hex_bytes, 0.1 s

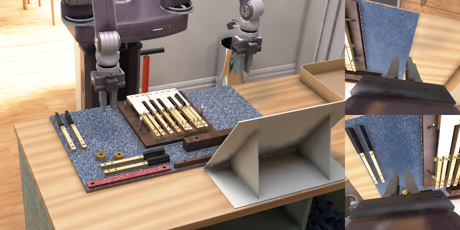R -144 947 1557, 1 100 0, 91 -1 41, 21. L 305 911 1798, 0 100 0, 91 1 41, 21. Base. Camera 1919, 3 53 85, 100 -6 0

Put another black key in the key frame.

82D6DF82D800800800C68800800800800800800C66800800800
